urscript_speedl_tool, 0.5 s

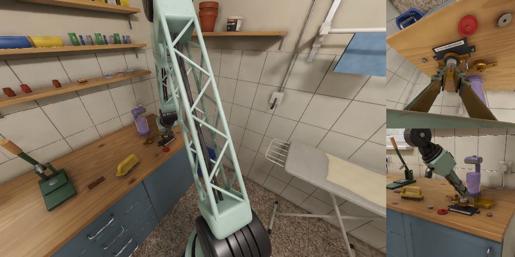R -223 615 818, -26 78 57, -91 0 -41, 20. Base. Camera 713, 0 58 81, 100 0 0

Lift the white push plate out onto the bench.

speedl(in_tool([0.003, 0.001, 0.004, 0.00, 0.00, 0.00]), a=5)
rq_move(255)
set_base([0.000, 0.000, 0.000])
